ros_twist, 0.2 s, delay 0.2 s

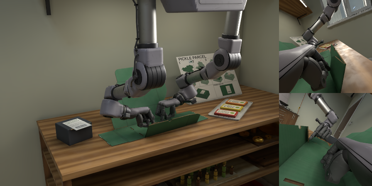R 294 -41 11, -10 49 -86, 16 86 48, 0, tips 21 44 80, 21 50 125, 5 44 74, -11 40 66, -27 37 60. L 223 64 34, -26 -49 -83, -15 87 -47, 0, tips 21 -44 80, 20 -48 125, 5 -43 74, -11 -40 66, -27 -37 60. Base. Camera -748 745 525, 81 -52 -27, -54 -84 -3

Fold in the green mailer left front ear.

right_twist: {linear: {x: 0.000, y: 0.000, z: 0.000}, angular: {x: 0.00, y: 0.00, z: 0.00}}
right_gripper: {position: 0.000}
right_thumb: {thumb_x: 0.000, thumb_y: 0.000, thumb_z: 0.000}
right_index: {index_x: 0.000, index_y: 0.000, index_z: 0.000}
right_middle: {middle_x: 0.000, middle_y: 0.000, middle_z: 0.000}
right_ring: {ring_x: 0.000, ring_y: 0.000, ring_z: 0.000}
right_little: {little_x: 0.000, little_y: 0.000, little_z: 0.000}
left_twist: {linear: {x: 0.000, y: 0.000, z: 0.000}, angular: {x: 0.00, y: 0.00, z: 0.00}}
left_gripper: {position: 0.000}
left_thumb: {thumb_x: 0.000, thumb_y: 0.000, thumb_z: 0.000}
left_index: {index_x: 0.001, index_y: 0.008, index_z: -0.006}
left_middle: {middle_x: 0.000, middle_y: 0.000, middle_z: 0.000}
left_ring: {ring_x: 0.000, ring_y: 0.000, ring_z: 0.000}
left_little: {little_x: 0.000, little_y: 0.000, little_z: 0.000}
cmd_vel: {linear: {x: 0.000, y: 0.000}, angular: {z: 0.00}}
